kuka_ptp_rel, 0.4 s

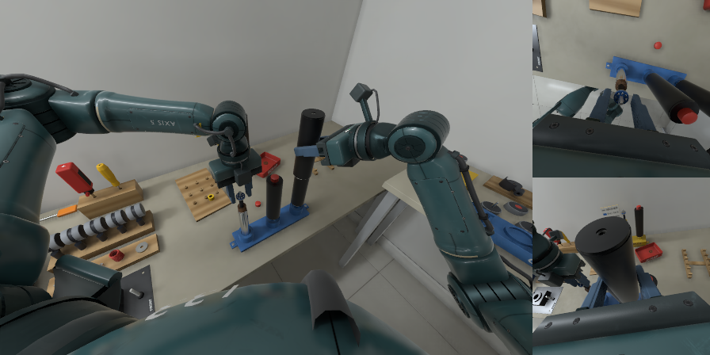R joints 48 19 -34 117 53 -77 5, 486 20 358, 47 73 -50, 84 -54 0, 49. L joints 102 47 -103 117 -85 83 -65, 395 170 237, -1 0 -100, 72 -70 0, 36. Torso joints 377. Base. Head 15 43. Camera 109 22 600, 70 19 -69, 26 -97 0

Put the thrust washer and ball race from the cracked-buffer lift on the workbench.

R: GRIP(38.9)
L: PTP_REL {A1 -0.06, A2 -0.04, A3 0.00, A4 -0.07, A5 -0.03, A6 -0.03, A7 -0.02}
L: GRIP(1.3)
